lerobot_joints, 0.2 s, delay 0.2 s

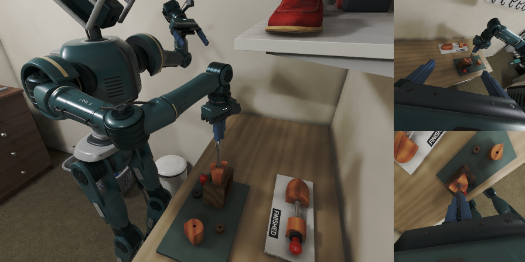R joints 84 10 -77 83 -98 100 96, 473 8 276, 2 1 -100, -41 -91 -1, 8. L joints 1 71 73 144 -61 96 32, 257 285 509, 72 -41 -56, -44 -89 10, 110. Torso joints 483. Base. Camera 698 -606 686, -38 77 -51, 90 43 -3
{"right_j1.pos": 84.0, "right_j2.pos": 10.5, "right_j3.pos": -77.1, "right_j4.pos": 83.4, "right_j5.pos": -98.3, "right_j6.pos": 100.3, "right_j7.pos": 95.7, "right_grip.pos": 7, "left_j1.pos": 1.5, "left_j2.pos": 71.1, "left_j3.pos": 73.0, "left_j4.pos": 143.9, "left_j5.pos": -61.2, "left_j6.pos": 95.9, "left_j7.pos": 32.3, "left_grip.pos": 100, "t1.pos": 482.6, "forward.pos": 0.0, "left.pos": 0.0, "turn_left.pos": 0.0}

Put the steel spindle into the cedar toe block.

{"right_j1.pos": 82.4, "right_j2.pos": 10.2, "right_j3.pos": -75.0, "right_j4.pos": 83.5, "right_j5.pos": -100.1, "right_j6.pos": 101.4, "right_j7.pos": 144.4, "right_grip.pos": 0, "left_j1.pos": 1.5, "left_j2.pos": 71.1, "left_j3.pos": 73.0, "left_j4.pos": 143.9, "left_j5.pos": -61.2, "left_j6.pos": 95.9, "left_j7.pos": 32.3, "left_grip.pos": 100, "t1.pos": 482.4, "forward.pos": 0.0, "left.pos": 0.0, "turn_left.pos": 0.0}
